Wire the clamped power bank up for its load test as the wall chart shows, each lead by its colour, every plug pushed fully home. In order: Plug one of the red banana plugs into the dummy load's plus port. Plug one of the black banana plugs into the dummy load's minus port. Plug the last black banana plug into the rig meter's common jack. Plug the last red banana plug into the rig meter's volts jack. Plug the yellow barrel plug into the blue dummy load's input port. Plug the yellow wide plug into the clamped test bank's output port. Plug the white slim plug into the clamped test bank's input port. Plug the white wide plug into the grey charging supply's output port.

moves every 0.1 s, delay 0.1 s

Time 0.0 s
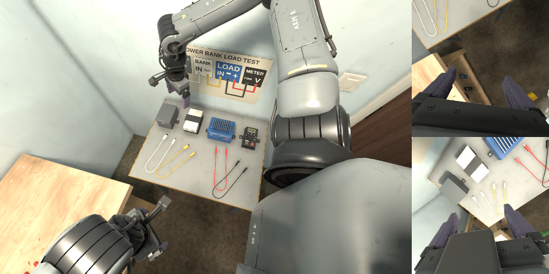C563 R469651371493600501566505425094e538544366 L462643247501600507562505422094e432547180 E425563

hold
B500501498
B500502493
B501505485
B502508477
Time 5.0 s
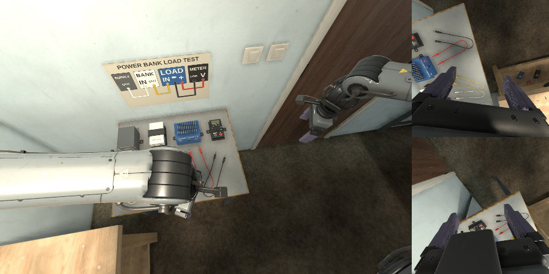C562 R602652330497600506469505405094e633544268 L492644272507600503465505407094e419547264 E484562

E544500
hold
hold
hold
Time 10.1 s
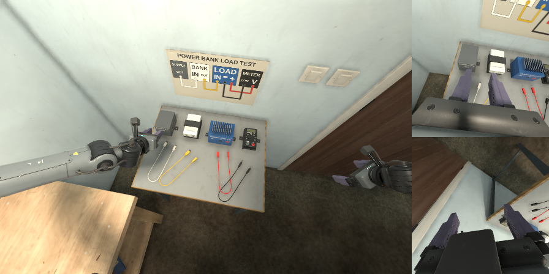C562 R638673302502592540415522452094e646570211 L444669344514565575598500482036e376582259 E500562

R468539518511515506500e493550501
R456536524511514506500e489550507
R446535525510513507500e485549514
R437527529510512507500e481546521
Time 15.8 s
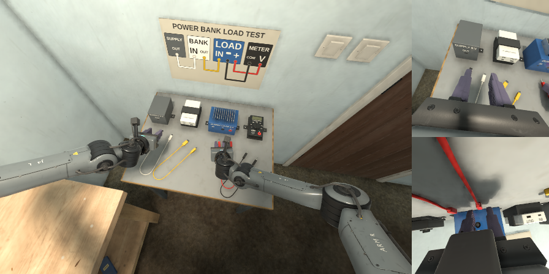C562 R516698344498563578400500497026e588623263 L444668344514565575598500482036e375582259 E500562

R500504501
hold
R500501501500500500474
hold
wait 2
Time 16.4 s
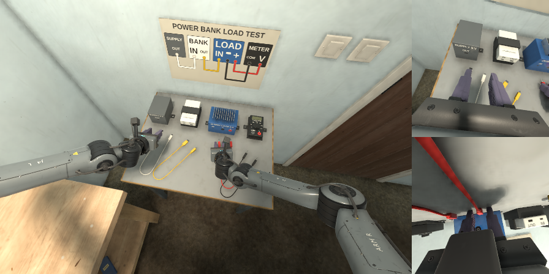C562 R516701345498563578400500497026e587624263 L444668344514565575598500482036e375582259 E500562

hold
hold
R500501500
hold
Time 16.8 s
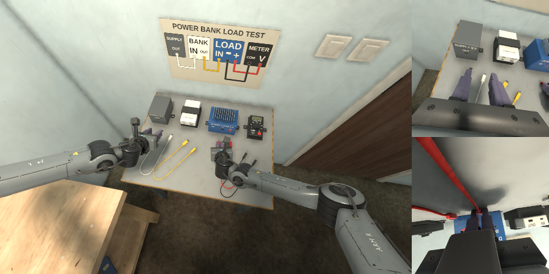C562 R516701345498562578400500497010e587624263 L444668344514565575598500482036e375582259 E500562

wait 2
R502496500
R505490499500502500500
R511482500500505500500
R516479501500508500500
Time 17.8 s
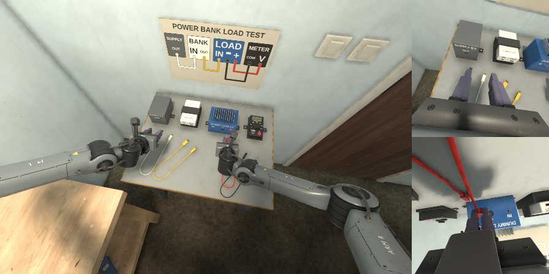C562 R525691346510563577401500513010e592622262 L444668344514565575598500482036e375582259 E500562

R504501510
R502501507
hold
hold
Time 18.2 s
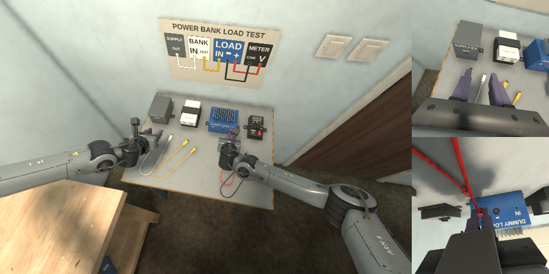C562 R527691350513563577401500517010e591623263 L444668344514565575598500482036e375582259 E500562

hold
R500500501
R501500503
R501500504
R501500505
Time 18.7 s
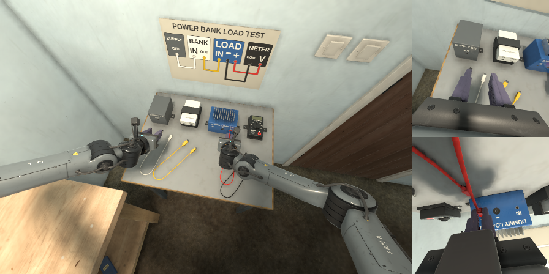C562 R528691351513563577401500517010e591623263 L444668344514565575598500482036e375582259 E500562

R501499507
R501499508
R502499512500500500500
R501499513
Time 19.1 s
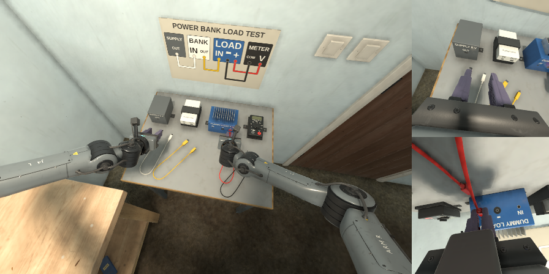C562 R528691353513563577401500517010e590622263 L444668343514565575598500482036e375582259 E500562

R501498512
R502498513
R502498511
R501498509
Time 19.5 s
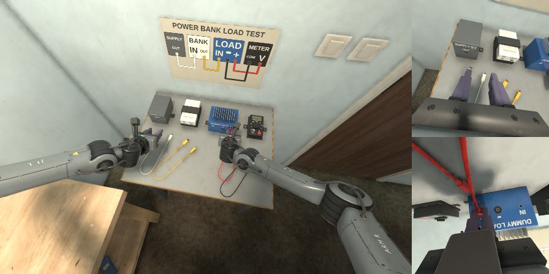C562 R529691356513564576401500517010e588622264 L444668343514565575598500482036e375582259 E500562

R501499506
R500500503
R500500500
R499501498
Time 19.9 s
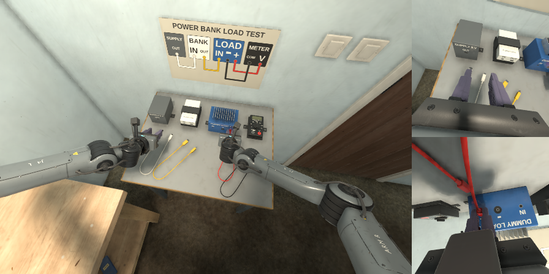C562 R529691356513563576401500517010e589622264 L444668343514565575598500482036e375582259 E500562

hold
hold
hold
R499500500500500500514
R500500501500500500511
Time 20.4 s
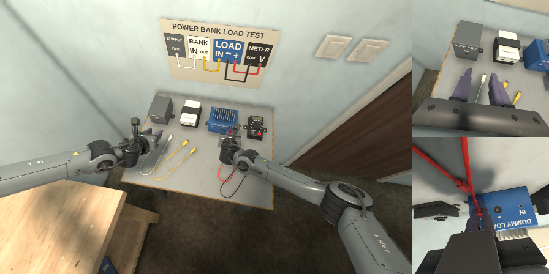C562 R529691356513563577401500517010e589622264 L444668344514565575598500482036e375582259 E500562

R500500502
R500499501
R500496498
R500492495
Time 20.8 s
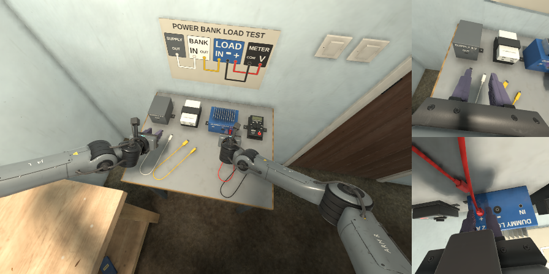C562 R528691356513563577401500517024e589622264 L444668344514565575598500482036e375582259 E500562

R500486490499501500500
R502482484499503500515
R507484476499509500500
R512489467499514500500
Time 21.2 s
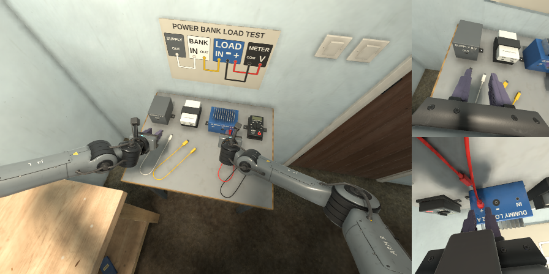C562 R529685352515563576402500519021e592622262 L444668344514565575598500482036e375582259 E500562

R516496460499519500500
R519502457498521500500
R519509459498520501500
R517515464499517501500
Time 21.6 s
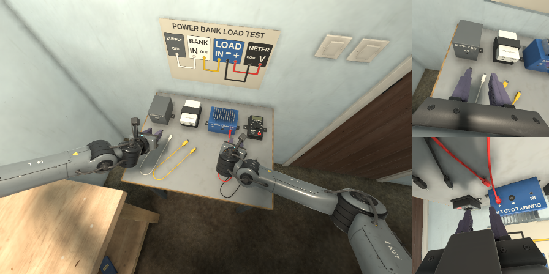C562 R535682335533565569410500543036e596624259 L444668344514565575598500482036e375582259 E500562

R513514473499512500500
R508511483499508499500
R503506492
R500502498500501500500
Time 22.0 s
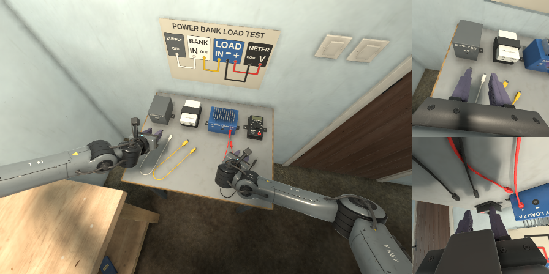C562 R541688323545566560420500559036e596626256 L444668344514565575598500482036e375582259 E500562

hold
hold
R503505503500499500490
R506510507500498500500
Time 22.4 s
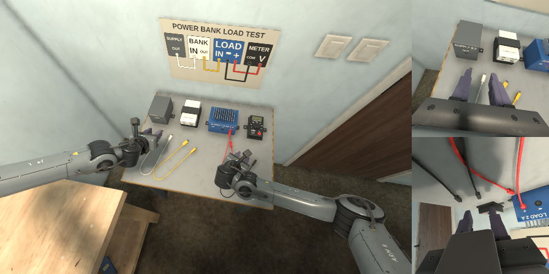C562 R541688323545566560420500560036e596626256 L444668344514565575598500482036e375582259 E500562

R510516512500497500500
R512520514500496500500
R510520512
R506517508500498501500
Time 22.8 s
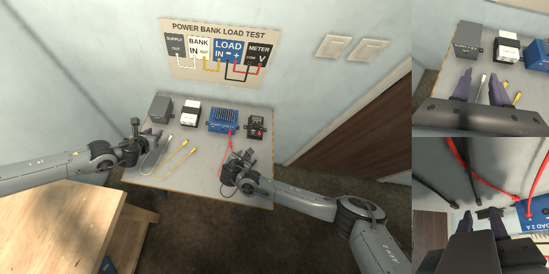C562 R546696328543566562418501557036e597626256 L444668344514565575598500482036e375582259 E500562

R502512504
R502507501
R501504500
hold
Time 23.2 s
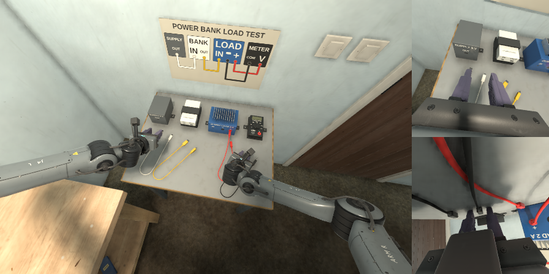C562 R547701330541566562417500555026e596627255 L444668344514565575598500482036e375582259 E500562

hold
R500500500500500500474
hold
hold
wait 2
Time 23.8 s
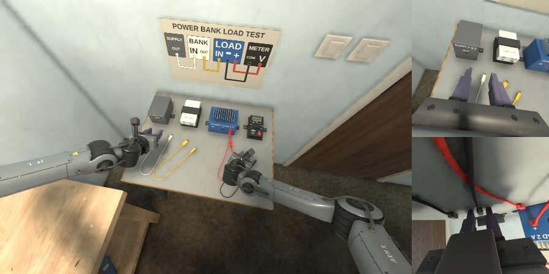C562 R547701330541566562417500555016e596627255 L444668344514565575598500482036e375582259 E500562

hold
hold
hold
R499495500
R498489500500499500500
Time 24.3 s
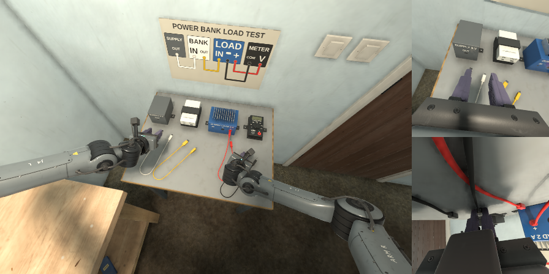C562 R547701330541566562417500555010e596627255 L444668344514565575598500482036e375582259 E500562

R496480501500498500500
R494474502500496500500
R489473505500494500500
R483476507500492500500
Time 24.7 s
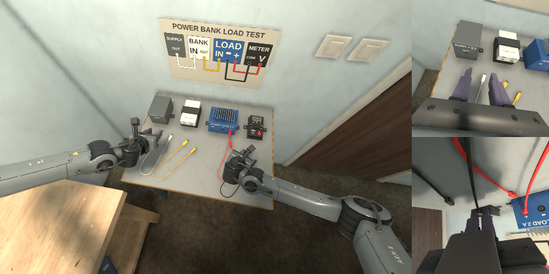C562 R545691330538566564414500551010e599625255 L444668344514565575598500482036e375582259 E500562

R472482512500490500500
R464489516500487500500e485502508
R459493519500485500500
R459496519500485500500
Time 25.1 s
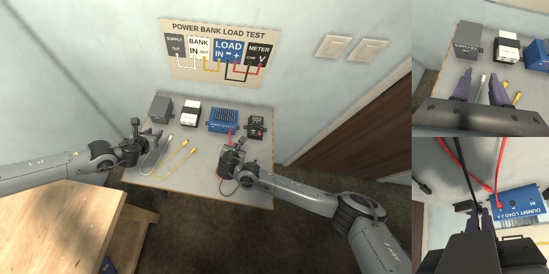C562 R532685336527566570407500536010e596625258 L444668344514565575598500482036e375582259 E500562

R466498519500487500500
R474502519500489500500
R486508518500493501500
R495511517500497501500
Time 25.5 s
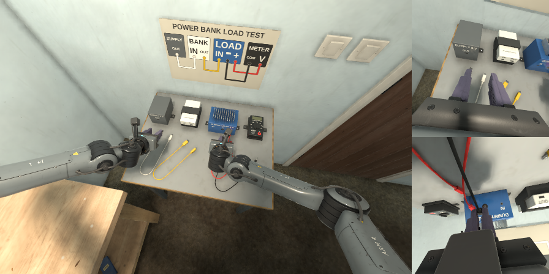C562 R518685344514566573402501519010e588625262 L444668344514565575598500482036e375582259 E500562

R501512516
R502512514
R502509510
R502505507
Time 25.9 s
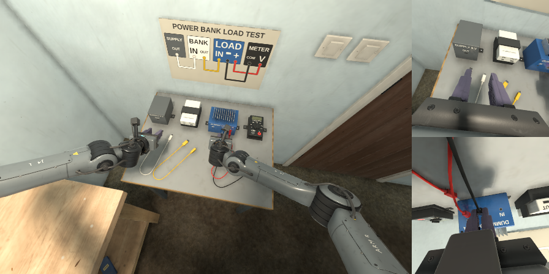C562 R518690351513567574401500517010e583625263 L444668344514565575598500482036e375582259 E500562

hold
R500501501
hold
hold
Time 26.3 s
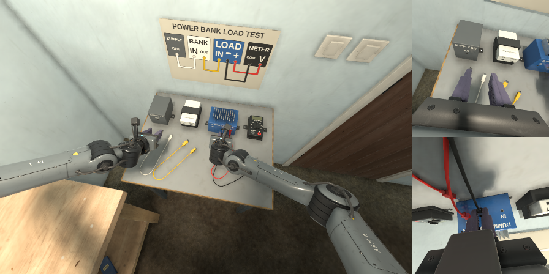C562 R519691352513566574402500517010e582625264 L444668344514565575598500482036e375582259 E500562

R500500501
R500499502
R500499503
R501500505
R502500507
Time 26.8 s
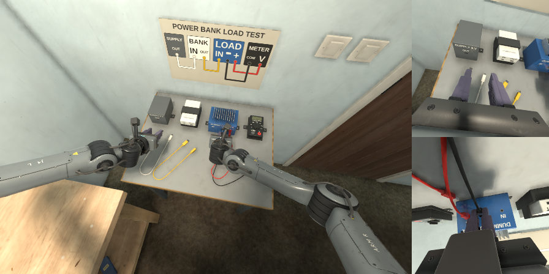C562 R518691353513566574402500517010e582625264 L444668344514565575598500482036e375582259 E500562

R502499508
R502499510
R503499512
R503498512
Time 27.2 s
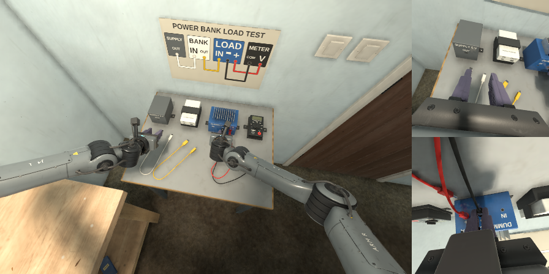C562 R519691356513567573401500517010e581625265 L444668343514565575598500482036e375582259 E500562

R503498513
hold
R502498508502500500500
R501499505
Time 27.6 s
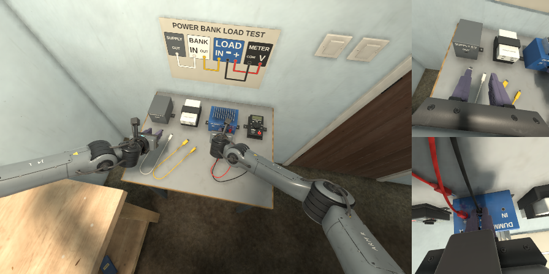C562 R519691358513567573401500517010e580624266 L444669343514565575598500482036e375582259 E500562

R501500502
R500500500
R500501498
R500501497
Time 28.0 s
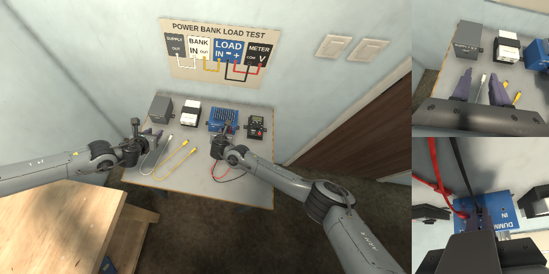C562 R519691358513566574401500517010e580625265 L444668344514565575598500482036e375582259 E500562

hold
hold
R500500499499500500515
R500500501499500500511
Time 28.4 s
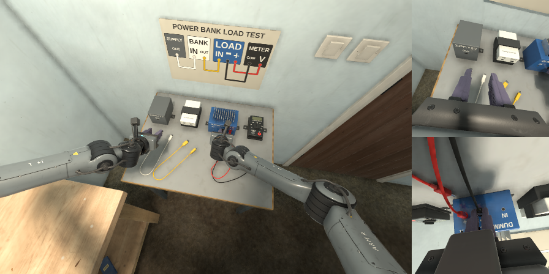C562 R519691358513566574401500517010e580624265 L444668344514565575598500482036e375582259 E500562

hold
R500499501
R500496499
R500492496
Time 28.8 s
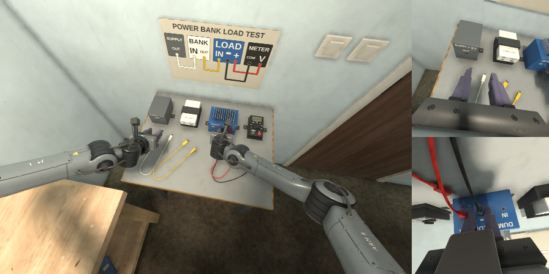C562 R519691358513566574401500517021e580624265 L444668344514565575598500482036e375582259 E500562

R501487491500501500500
R503483486500502500515
R509485479500505500500
R518489473500508500500
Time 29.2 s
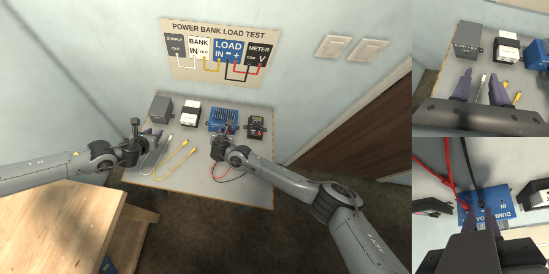C562 R520684353514566573402500519021e584624264 L444668344514565575598500482036e375582259 E500562

R525493467500511500500
R530496464499513500500
R532499463499514500500
R533501463500514500500
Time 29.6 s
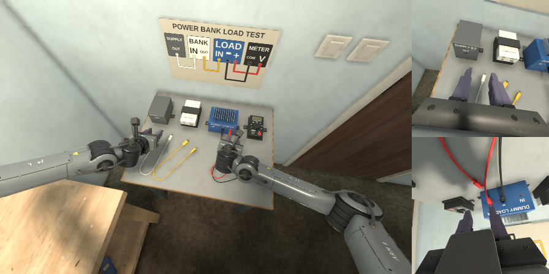C562 R532681338526567570406500535036e594625259 L444668344514565575598500482036e375582259 E500562

R533505462500514500500
R532508463499513499500
R529512466499511499500
R525514470499509500500
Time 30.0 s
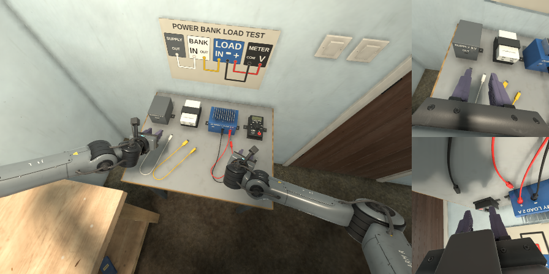C562 R546684322539567563415500553036e603624253 L444668344514565575598500482036e375582259 E500562

R519511478500507500500
R512508486500505500500
R506504494
hold
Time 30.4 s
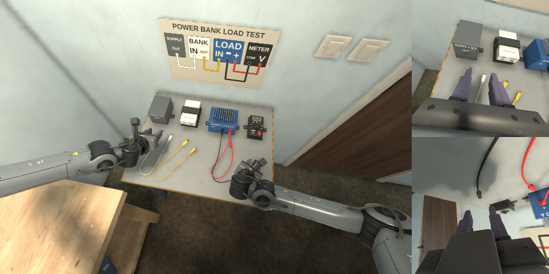C562 R553688314544567559420500560036e608622250 L444668344514565575598500482036e375582259 E500562

hold
hold
R502504504500500500490
R505509508500501500500
R507516512
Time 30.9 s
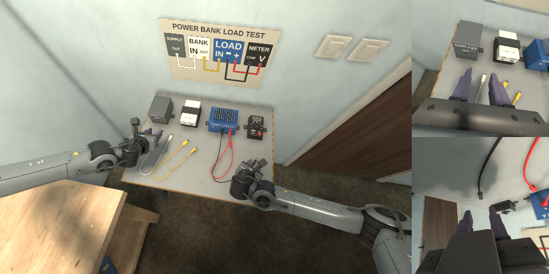C562 R553689314544568559420500560036e608623250 L444668344514565575598500482036e375582259 E500562

R508520515500501500500
R507520512
R505517508
R503513504
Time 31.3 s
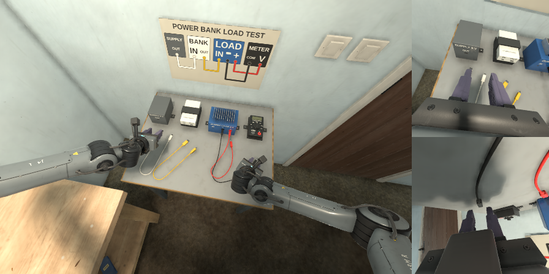C562 R557697320546567558421500562026e606625250 L444668344514565575598500482036e375582259 E500562

R502508502
hold
hold
R500500500500500500474
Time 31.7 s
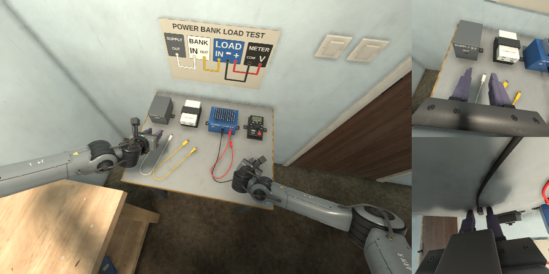C562 R558701321546567558421500562026e605625250 L444668344514565575598500482036e375582259 E500562

R500500500
hold
hold
hold
hold
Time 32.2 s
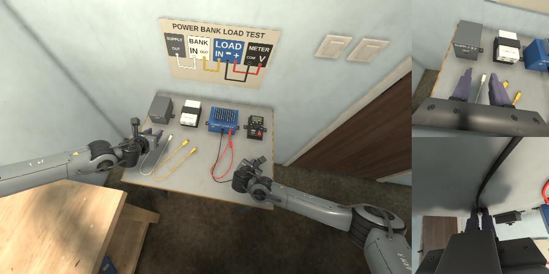C562 R558701321546567558421500562010e605625250 L444668344514565575598500482036e375582259 E500562

hold
hold
R500494500502502502500
R500487500504504505500
R500478501507507509500
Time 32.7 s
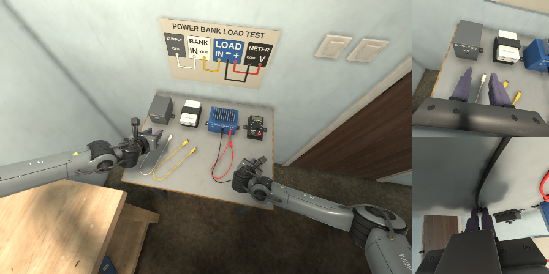C562 R557699321545567559422497563010e605625250 L444668344514565575598500482036e375582259 E500562

R500472501510510512500
R500471504511511516500
R499474508511512520500
R498480511510513525500e506515474
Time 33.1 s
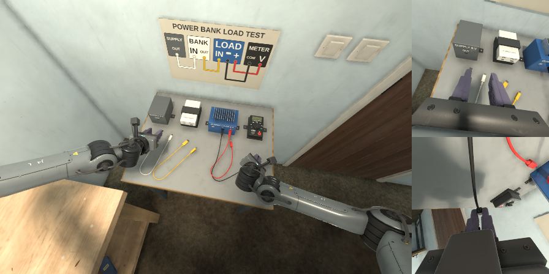C562 R557687322540568562436472572010e610622248 L444668344514565575598500482036e375582259 E500562

R497485514509513528500e498528462
R498488516509512529500e490534456
R498488518510512529500e481534455
R500488517510513529500
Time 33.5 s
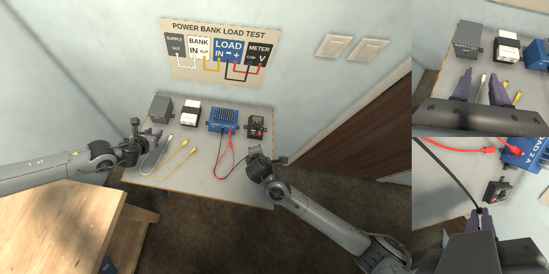C562 R556680329522573565470442575010e610633233 L444668344514565575598500482036e375582259 E500562

R499489516509513530500
R500490518507513530500
R502493518505514529500
R503497520500514529500
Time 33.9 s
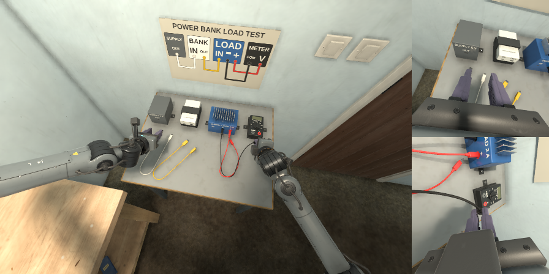C562 R556676336503571571515430570010e593647216 L444668343514565575598500482036e375582259 E500562

R504501522494514528500
R504504523490513528500
R504505524489513529500
R504506523488513529500
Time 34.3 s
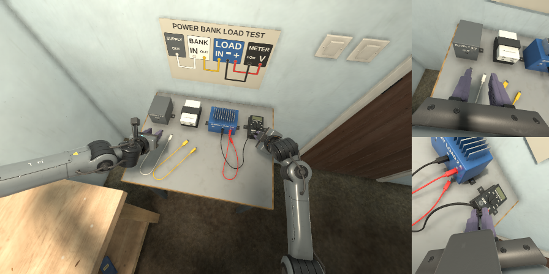C562 R558677346485575565556452568010e566652221 L444668344514565575598500482036e375582259 E500562

R504507522488512528500
R504508520490511525500
R503510516492509520500
R503512509495506512500e497489519
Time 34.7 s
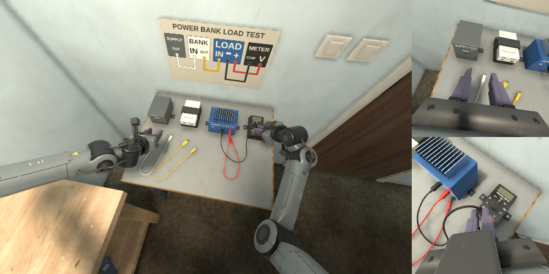C562 R559680355465575557579491560010e549644241 L444668344514564575598500482036e375582258 E500562

R503513504497503505500
R501511501499501502500
R501507500
hold
